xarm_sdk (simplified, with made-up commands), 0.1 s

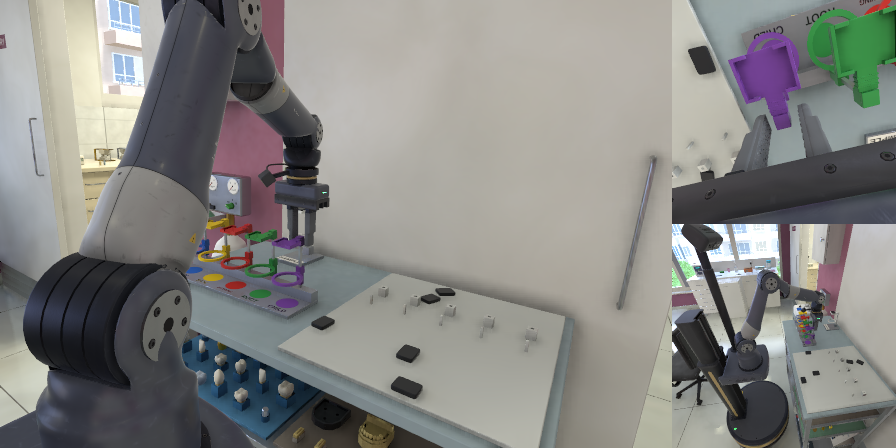R 532 146 145, 2 0 -100, -1 100 0, 31. Base. Camera -121 -366 383, 81 53 -24, 55 -83 4
arm.set_servo_cartesian([532.2, 146.5, 144.7, -179.8, 1.0, -179.4])
arm.set_gripper_position(242)
base.move(0.0, 0.0, 0.0)

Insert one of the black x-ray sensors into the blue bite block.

arm.set_servo_cartesian([532.8, 146.2, 145.0, -179.8, 1.0, -179.4])
